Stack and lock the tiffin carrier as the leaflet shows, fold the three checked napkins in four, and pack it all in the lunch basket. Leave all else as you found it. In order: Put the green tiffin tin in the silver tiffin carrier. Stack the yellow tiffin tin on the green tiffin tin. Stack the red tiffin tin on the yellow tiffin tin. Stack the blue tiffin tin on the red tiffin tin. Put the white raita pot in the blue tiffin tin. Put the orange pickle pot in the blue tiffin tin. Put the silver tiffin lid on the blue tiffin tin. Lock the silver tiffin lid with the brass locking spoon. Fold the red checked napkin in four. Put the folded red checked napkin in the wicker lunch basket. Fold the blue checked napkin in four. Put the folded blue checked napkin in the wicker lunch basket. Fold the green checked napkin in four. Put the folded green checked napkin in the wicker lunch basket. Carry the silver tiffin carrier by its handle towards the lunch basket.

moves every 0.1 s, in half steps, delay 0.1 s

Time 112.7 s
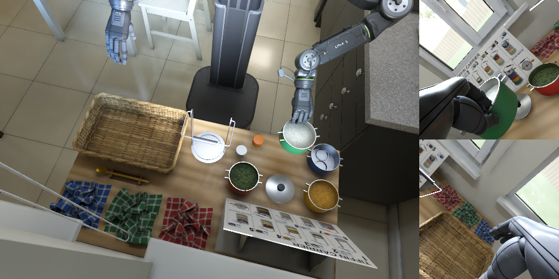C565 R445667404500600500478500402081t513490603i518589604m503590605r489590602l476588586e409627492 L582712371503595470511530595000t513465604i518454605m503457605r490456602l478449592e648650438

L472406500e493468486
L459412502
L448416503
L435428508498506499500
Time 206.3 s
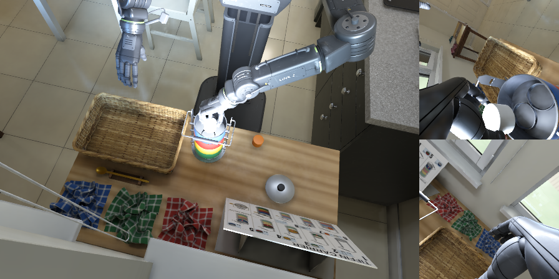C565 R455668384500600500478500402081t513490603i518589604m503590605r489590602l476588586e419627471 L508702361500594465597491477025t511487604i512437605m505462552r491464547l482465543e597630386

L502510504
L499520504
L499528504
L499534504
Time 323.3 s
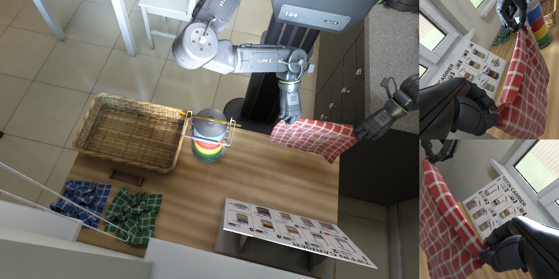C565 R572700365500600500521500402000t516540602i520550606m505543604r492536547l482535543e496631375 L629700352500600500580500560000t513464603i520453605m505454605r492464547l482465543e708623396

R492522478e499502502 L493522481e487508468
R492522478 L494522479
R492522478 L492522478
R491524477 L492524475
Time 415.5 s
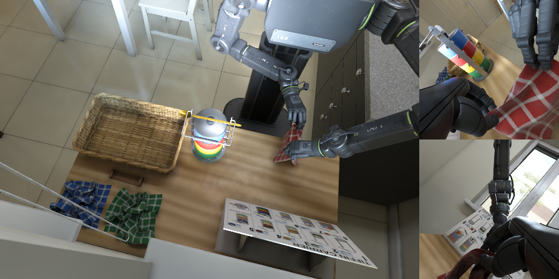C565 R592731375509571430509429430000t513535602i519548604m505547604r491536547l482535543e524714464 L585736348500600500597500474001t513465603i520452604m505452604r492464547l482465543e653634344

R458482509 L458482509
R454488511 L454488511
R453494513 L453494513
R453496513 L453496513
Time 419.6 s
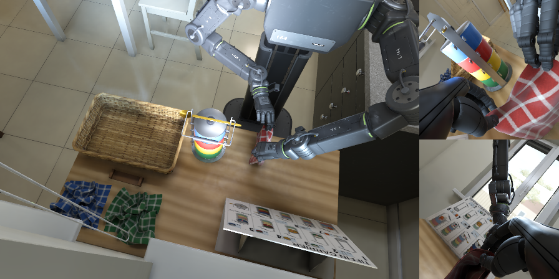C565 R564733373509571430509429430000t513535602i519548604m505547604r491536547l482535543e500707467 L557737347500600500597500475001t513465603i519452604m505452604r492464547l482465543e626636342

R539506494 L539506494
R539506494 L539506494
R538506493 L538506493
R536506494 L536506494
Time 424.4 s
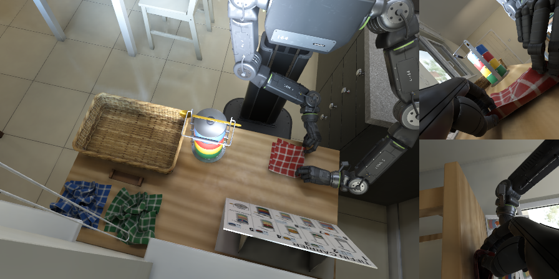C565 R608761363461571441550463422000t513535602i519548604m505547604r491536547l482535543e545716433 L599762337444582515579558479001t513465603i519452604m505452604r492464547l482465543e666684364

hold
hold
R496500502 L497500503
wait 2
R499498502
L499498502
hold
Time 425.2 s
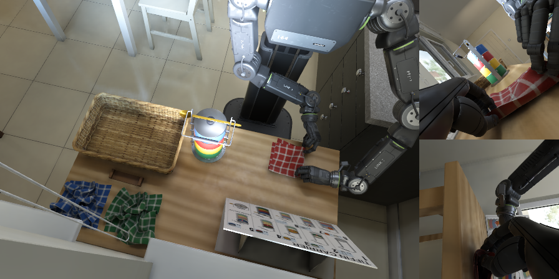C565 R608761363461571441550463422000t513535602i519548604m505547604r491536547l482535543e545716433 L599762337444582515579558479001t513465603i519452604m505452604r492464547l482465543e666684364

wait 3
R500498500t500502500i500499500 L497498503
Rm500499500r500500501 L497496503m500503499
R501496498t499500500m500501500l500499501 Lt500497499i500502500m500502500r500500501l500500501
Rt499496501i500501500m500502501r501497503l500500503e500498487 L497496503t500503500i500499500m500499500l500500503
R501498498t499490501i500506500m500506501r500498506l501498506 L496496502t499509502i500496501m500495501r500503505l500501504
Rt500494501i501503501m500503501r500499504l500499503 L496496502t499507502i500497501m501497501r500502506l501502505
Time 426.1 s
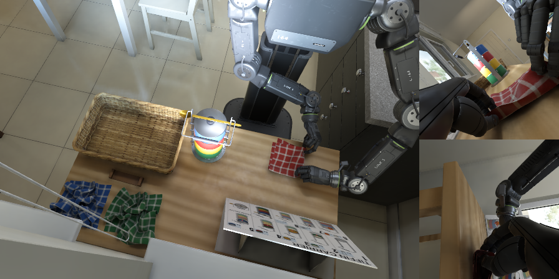C565 R608761362461571441550463422001t513534603i519548605m505548604r491535548l482535544e545716433 L599762337444582515579558479001t513466603i520452605m505452604r492464548l482465544e666684364

R498498499t500492501i501506501m500506501r500500503l500499502 L496496502t500509501i500494501m500494501r500501505
R500496500m500504500r500500502l500500501 L497496503t500502500i500499500m500499500r500500503
R500496506 L497496503t500505500i500495500m500495500r500500502l500500501
R502498513r500500502l500500501 L497496503t500501500i500499500m500499500l500500501
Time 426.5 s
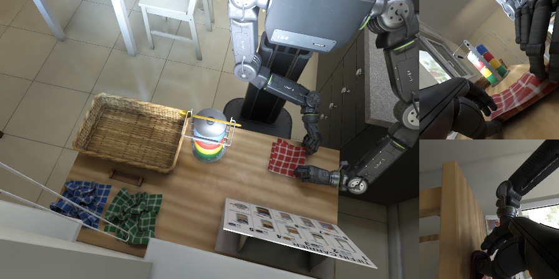C565 R608761362461571441550463422017t512525604i520554606m505555605r492534553l482533548e545716432 L598761337444582515579558479016t513475605i520447606m505446605r492466554l482467549e667684363

R505498522l500500501 L499496502t500504500i500496500m500496500
R505496531 L502496501
R506494536 L504494501
R505494538t500499500i500501500m500501500 L510492501
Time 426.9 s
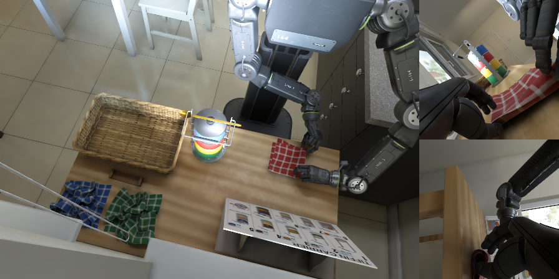C565 R609760365461571441550463422020t512523605i520555606m505556605r492534555l482533549e545716433 L598761337444582515579558479022t512478605i520443605m505443605r492466555l482467550e667683363

R500490534498502493500t500498500i500502500 L514490499
R493488533496504486500t500499500 L518488497
R485484530494504476500t500497500i500503500m500503500 L519486496
R478480526493504471500t500499500i500501500m500501500e463508537 L519484496
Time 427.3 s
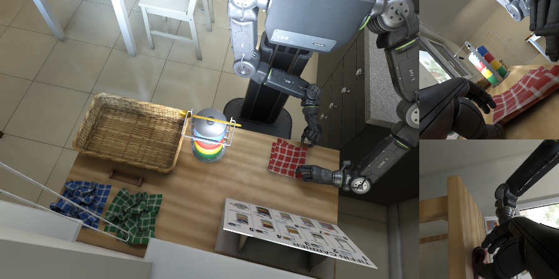C565 R610759371463572441548461422022t512522605i520557606m505557605r492534555l482533549e544717437 L600759337444582515579558479024t512479605i520442606m505442605r492466555l482467550e669682364

R473478522492506467500t500495500i500504500m500505500e459506539 L518482497500498494500
R471476522493506465500t500499500i500501500m500501500 L517478499498498490500
R469476521491506464500t500494500i500505500m500505500 L514472499496496483500
R468478520490506465500t500499500i500501500m500501500 L513466498495494478500
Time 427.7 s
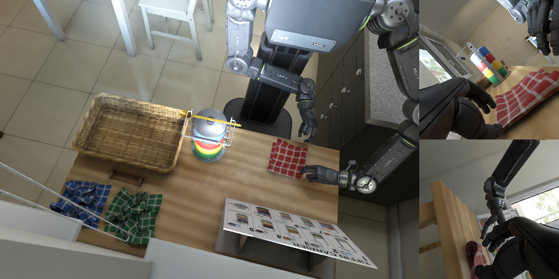C565 R606756375475575439537450422029t512519605i520560606m505560605r492534555l482533549e537718443 L604757336446583514581555479024t512479605i520442606m505442605r492466555l482467550e672679364

R465482517492506467500t500494500i499506500m500506500 L510462498494492474500
R460486516492504469500t501500500i499501500m500501500 L508460499495494472500
R453490513494502474500t501494500i500506500m500505500 L507460498495494472500
R445496509495500478500t500499500i500501500m500501500 L505460497495494472500
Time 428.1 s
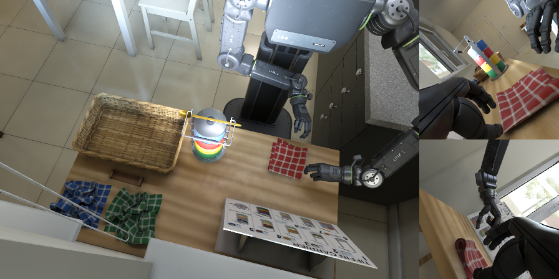C565 R601752378489576436523440424037t512515605i520564606m505564605r492534555l482533549e528718447 L606751335459591509589542481024t512479605i520442606m505442605r492466555l482467550e679670363

R441500505496500481500t500494500i500506500m500506500 L505460497493494471500
R439502504497498482500t500499500i500500499m500501500 L507460498493494471500
R439502504497498482500t500494500i500505500m500505500 L507462498495494472500
R441502502497498482500t500499500i500501500m500501500 L506466500495494475500
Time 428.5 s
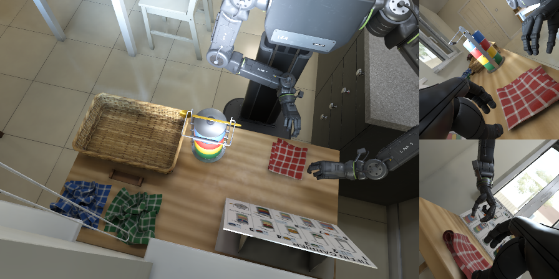C565 R591752378499576435516436425045t513511605i520568606m506568605r492534555l482533549e517716448 L608745334475597505595525483024t512479605i520442606m505442605r492466555l482467550e682659361

R446502502497498485500t500493500i500507500m500506500 L504470498495494478500
R457502501496498489500t500492500i500508500m500508500 L503474500497496482500
R472502502498500493500i500507500m500507500 L503482500498498487500e494476492
Le497492497
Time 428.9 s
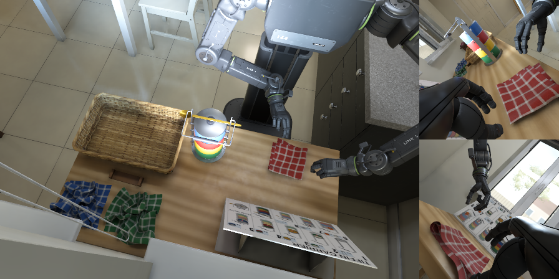C565 R582752378507575434510433426057t512505605i520574606m506574605r492534555l482533549e508714449 L610740334488599501598512486024t512479605i520442606m505442605r492466555l482467550e682649359

Re495500493
hold
hold
hold
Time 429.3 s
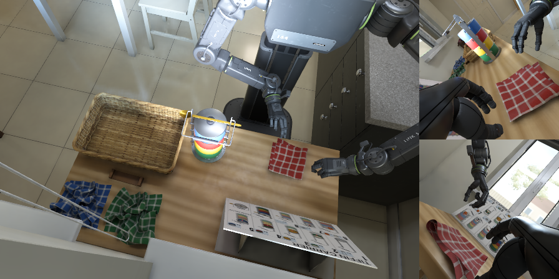C565 R581753379508574433509433426064t512501605i520578606m506578605r492534555l482533549e506713448 L610739334491600501599509486024t512479605i520442606m505442605r492466555l482467550e682648358

R500504500m500501500
R501512498t500498500i500502500m500502500
R504522495
R506528492t500497500i500503500m500503500
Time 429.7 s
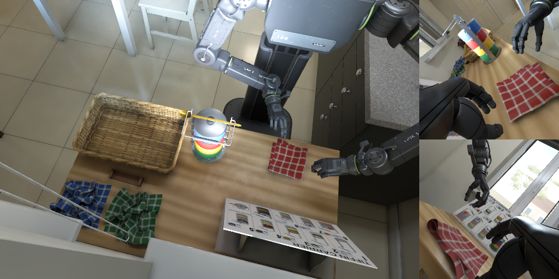C565 R581753378508574433509433426066t512500605i520578606m506579605r492534555l482533549e506714448 L610739334491600501599509486024t512479605i520442606m505442605r492466555l482467550e682648358

R506532492
R506534492t500497500i500503500m500503500
R508534494
R508534494
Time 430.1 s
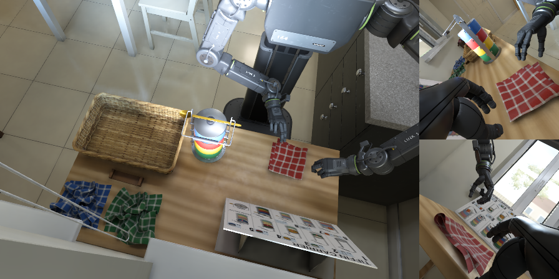C565 R582759377508574433509433427072t512497605i520582606m506582605r492534555l482533549e509715446 L610739334491600501599509486024t512479605i520442606m505442605r492466555l482467550e682648358

R507532495
R503528497
R501522498
R500518500
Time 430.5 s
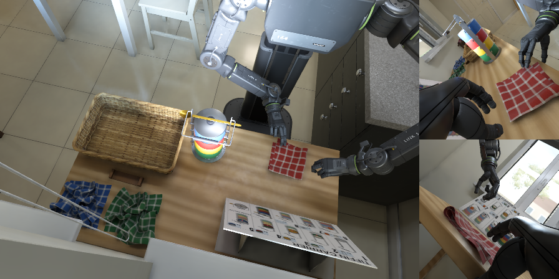C565 R583765375508574433509433427075t512495605i520583606m506583605r492534555l482533549e513716445 L610739334491600501599509486024t512479605i520442606m505442605r492466555l482467550e682648358

R499518502
R499518502
R499516502
R500514503
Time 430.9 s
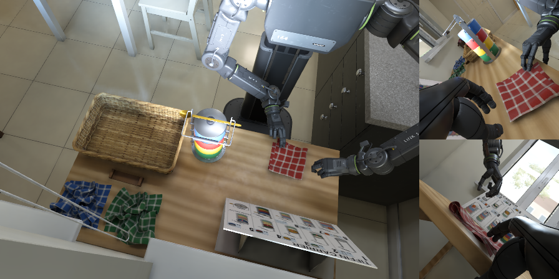C565 R584768375508574433509433426075t512495605i520583606m506583605r492534555l482533549e514716444 L610739334491600501599509486024t512479605i520442606m505442605r492466555l482467550e682648358

R499514502
R499510502
R499506502
hold
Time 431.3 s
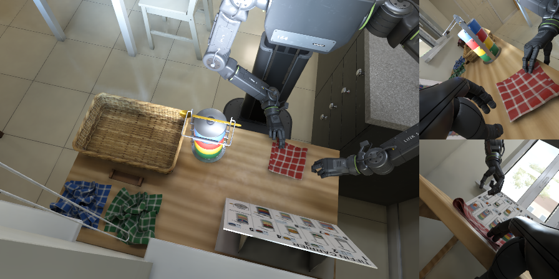C565 R584770375508574433509433427075t512495605i520583606m506583605r492534555l482533549e516716443 L610739334491600501599509486024t512479605i520442606m505442605r492466555l482467550e682648359

hold
R500500503t500502500i500498500m500497500l501499501
R500498506i500499500m500498500l501499500
R502496507t500507501i500497500m500496500r500500499l501500499
R504494508t500507501i500496501m500496500r500500498l500500498
R504494508t500509501i500495501m500495500r500500497l500500498
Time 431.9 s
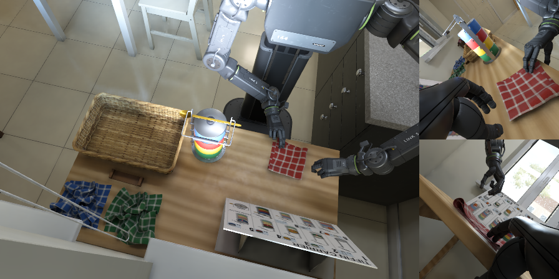C565 R584770376508574434509433426070t512498605i520582606m506581605r492534555l482533550e516716444 L610739334491600501599509486024t512479605i520442606m505442605r492466555l482467550e682648358

R504494508t500504500i500497500l500500498
R504494508t500495499i500501499r500500502l500500502
R504492508t500499499i500497499m500495500
R502492507t500506499i500491499m500495500
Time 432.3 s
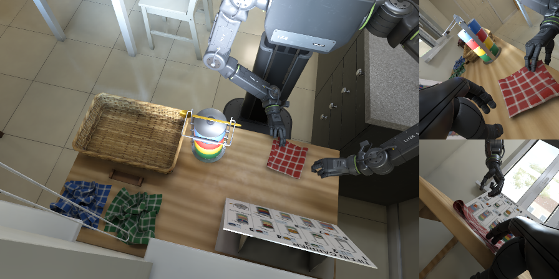C565 R585769377508574434509433426060t513504606i520578606m506577605r492534553l482533548e516716445 L610739334491600501599509486024t512479605i520442606m505442605r492466555l482467550e682648359

R502492507i500489500m500493500
R502494507t500509500i500490500
R504494508t500509500i500495500m500493500
R504494508t500503500i500495500
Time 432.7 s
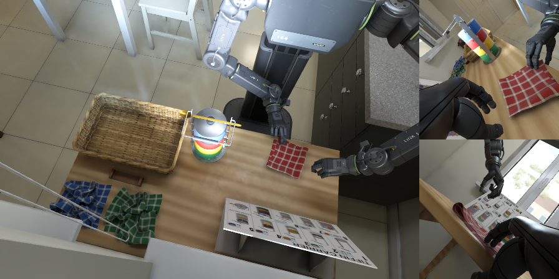C565 R585768378508574434509433426046t513510605i520568605m506570605r492534555l482533550e516716445 L610739334491600501599509486024t512479605i520442606m505442605r492466555l482467550e682648359

R504492508t500504500i500495500m500493500
R502492507t500504500i500495500
R502494507i500495500m500495500
R501494508t500505500i500495500m500495500
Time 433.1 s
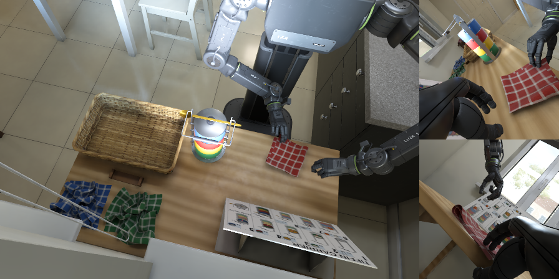C565 R586767379508574434509433426034t513516605i520562605m506563605r492534555l482533550e516716446 L610739334491600501599509486024t512479605i520442606m505442605r492466555l482467550e682648358

R502496510t500505500i500495500m500495500
R502496513t500503499i500499499m500498499
R502498513t500508498i500496499m500496499r500500499l500500499
R503500515t500501500i500499500m500499500r500500501l501500500
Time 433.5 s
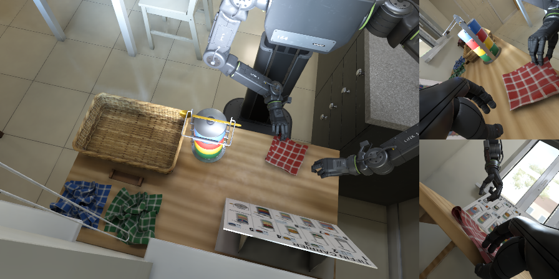C565 R587766380508574434509433426023t513522604i520557605m506558605r492534555l482533550e516716447 L610739334491600501599509486024t512479605i520442606m505442605r492466555l482467550e682648358

R501500514t500504499i500497500m500497500r500500499l500500499
Rt501507498i499496499m499496498r500500497l500500498
Rt501508498i499495499m499495498r500500497l500500498
Rr500500498l501500498
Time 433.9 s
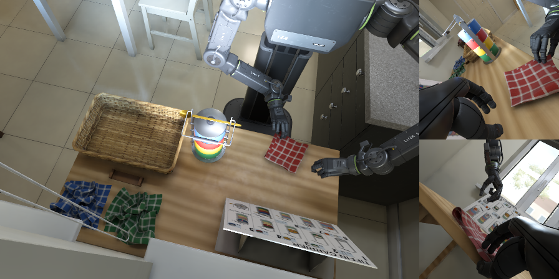C565 R587766382508574433509433426016t513527603i520555605m505556605r492534554l482533549e516716448 L610739334491600501599509486024t512479605i520442606m505442605r492466555l482467550e682648358

Rr500500498l501501498
Rt500501500m500497500r500500498
Rt499499501i500498500m500498500r500500498l500500498
R499500502r500501498l500500498
Rt500503499i500496499m500496499
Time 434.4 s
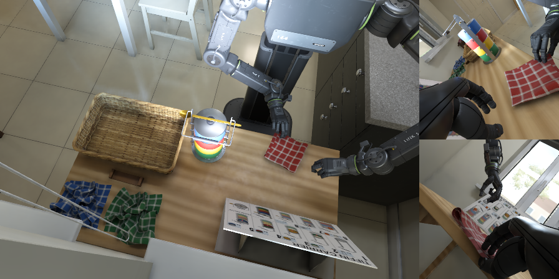C565 R587766382508574433509433426011t513531603i519553605m505555604r492534550l482533546e516716448 L610739334491600501599509486024t512479605i520442606m505442605r492466555l482467550e682648358

R498498499t500505499i500495499m500495499r500501498
R500496497m500495499l500501499
R500496497r500501498
R500496497t500503499i499496499m500495499l500501499
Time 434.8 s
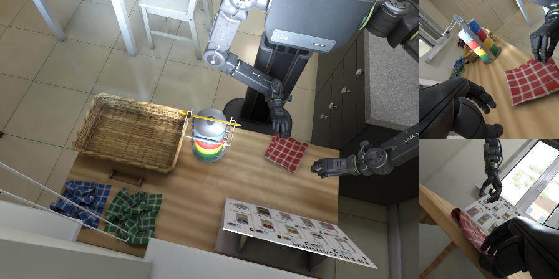C565 R587766382508574433509433426006t513533603i520551605m505552604r492535548l482534544e516716448 L610739334491600501599509486024t512479605i520442606m505442605r492466555l482467550e682648358

R500496497t500503499l500501499
R500496497
R500498497t500503499i500497499m500497499
R500496497
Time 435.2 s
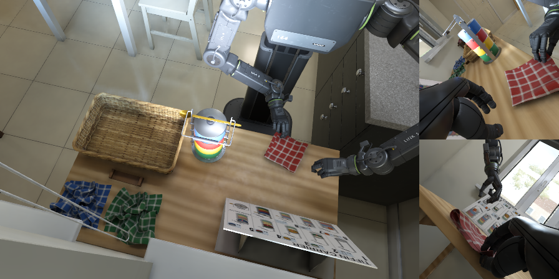C565 R587765381508574433509433426003t513534602i519549604m505549604r492536547l482535543e515716448 L610739334491600501599509486024t512479605i520442606m505442605r492466555l482467550e682648358

Rt500503499
R498498499i500497500
hold
Rt500503499m500498500
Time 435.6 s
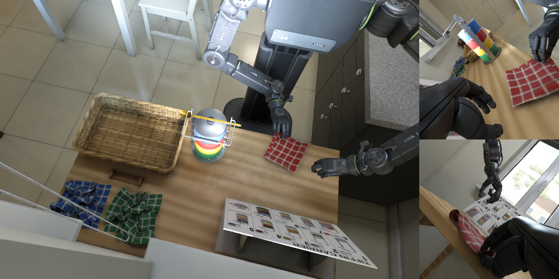C565 R587765381508574433509433426001t513535602i520548604m505549604r492536547l482535543e515716448 L610739334491600501599509486024t512479605i520442606m505442605r492466555l482467550e682648358

Rt500504499m500497499
Ri499497499
Rm500497499
hold
R499498502 L499498502500498500500
R499494502t500505498 L498494499500494500500
R499490502 L500486494500486500500
R499484502 L502478491500476500500e514484509
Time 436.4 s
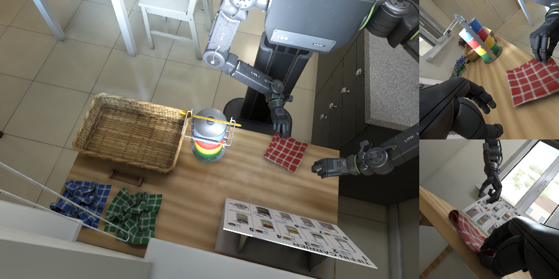C565 R587764380508574434509433426000t513535602i519548605m505548604r492536547l482535543e515716448 L610738333491600501599509489024t512479605i520442606m505442605r492466555l482467550e682648359

R499480502i500497499e490498497 L503472487500468500500e518484513
R497474500502500501500e488496498 L503468484500464500500e518480513
R496470499504500501500 L503466481500462500500e514472509
R497466497507502501500e490496502 L503468481500462500500e505464504
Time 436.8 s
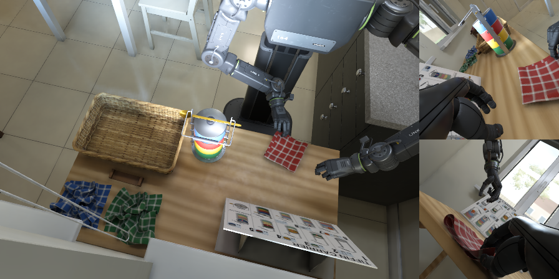C565 R587761380508575434509434426000t513536602i520547604m505547604r492536547l482535543e514716448 L611734330491600499599509507024t512479605i520442606m505442605r492466555l482467550e684644360

R496464499510502501500t501504499e489496509 L503468481500462500500e495452496
R494466498510502501500 L500472484500466500500e486452491
R493470499510502501500 L502476486500472500500e490460494
R496472499507502501500 L499478489500476500500e491470495
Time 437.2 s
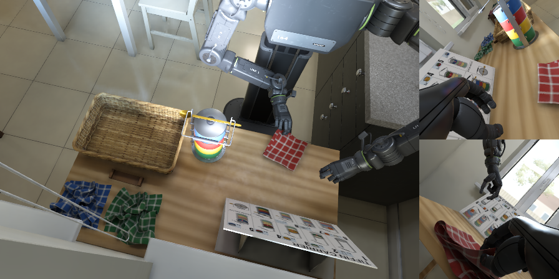C565 R586755380507579439509438422000t513536602i520547604m505547604r492536547l482535543e512715449 L611729327491600498595509529024t512479605i520442606m505442605r492466555l482467550e684637360

R497480500504502501500i499497499m500497499 L495484493500484500500e518512513
L497490497500490500500e533542526
Le536550528
Re499502502 Le525540523
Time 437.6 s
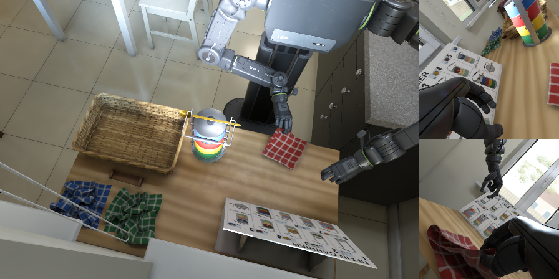C565 R586752380506580441509441420000t513536603i519547604m505547604r492536547l482535543e511715450 L611726326492600497592509537024t512479605i520442606m505442605r492466555l482467550e686637362

Le519530518
Le513532516
Re500500500 Le511528515
Le510528513
